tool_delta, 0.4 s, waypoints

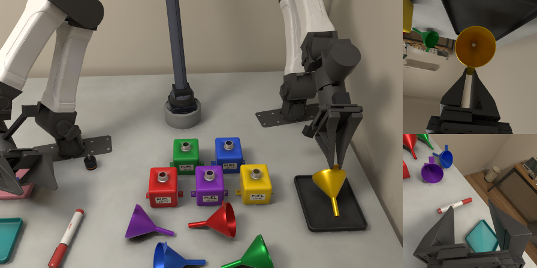R -314 542 498, 53 43 -73, -45 -58 -67, 75. L 267 552 565, 0 41 -91, 100 2 0, 14. Camera 1459, -1 64 77, 100 1 0

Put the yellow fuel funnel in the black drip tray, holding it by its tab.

L520502498500500500490
